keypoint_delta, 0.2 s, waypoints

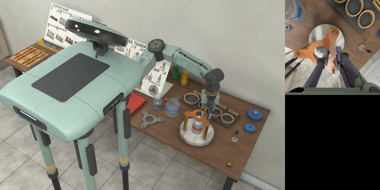R 357 1092 1094, 0 100 0, 100 0 -7, 21. Base. Camera 1253, 1 66 75, 100 -2 0

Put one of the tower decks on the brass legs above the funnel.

R500500500494500500506500499
